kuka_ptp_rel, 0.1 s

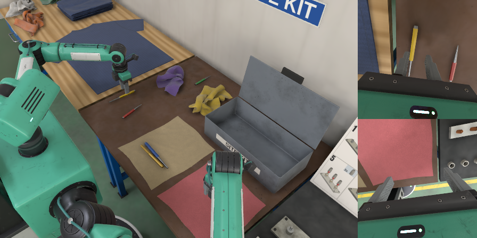R joints 119 79 -104 125 -77 99 -134, 426 -390 156, 0 0 -100, 0 -100 0, 110. L joints 97 68 -99 107 92 -87 35, 543 397 55, 1 0 -100, -6 -100 0, 34. Torso joints 503. Base. Camera 49 -682 1012, 43 56 -71, 78 -62 -2

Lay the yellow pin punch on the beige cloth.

L: PTP_REL {A1 -0.04, A2 0.18, A3 0.07, A4 -0.34, A5 0.08, A6 -0.07, A7 0.16}
